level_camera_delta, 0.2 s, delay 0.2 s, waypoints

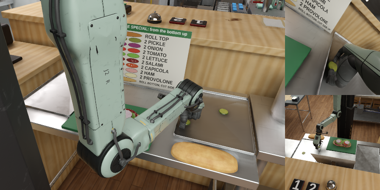R 202 608 729, 0 100 1, 47 -1 88, 16, tips 22 32 128, 23 81 129, 8 53 79, -13 50 71. Base. Camera 609, 2 54 84, 100 -4 0

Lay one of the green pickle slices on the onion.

R500492500499500500501t500499501i500501501m500499510r500499508 B500500501
